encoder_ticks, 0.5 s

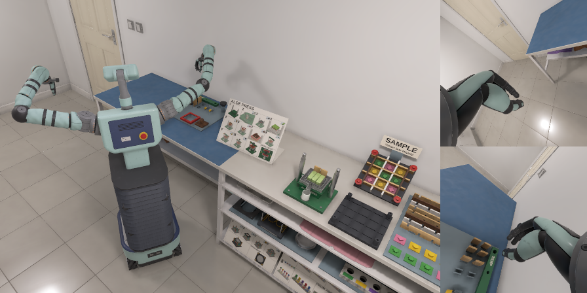R joints 81 88 -27 48 132 -112 7, 547 -573 303, 0 7 -100, 97 26 2, 18, tips 12 24 105, 20 55 105, 5 54 105. L joints 102 115 -60 112 131 -89 48, 454 398 314, 0 0 -100, -100 9 0, 1, tips 13 -29 104, 13 -49 105, 6 -37 62. Torso joints 159. Base. Camera -1514 64 1240, 74 -30 -61, -35 -94 3
2968,3048,1742,2592,3551,776,2130,18,12,24,105,20,55,105,5,54,105,3210,3359,1362,3322,3538,1032,2592,1,13,-29,104,13,-49,105,6,-37,62,159,0,0,2048

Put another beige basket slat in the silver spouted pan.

2705,3070,1812,2717,3616,935,2004,18,13,24,105,20,55,105,6,55,105,3210,3359,1362,3322,3538,1032,2592,1,13,-29,104,13,-49,105,6,-37,62,159,0,0,2048
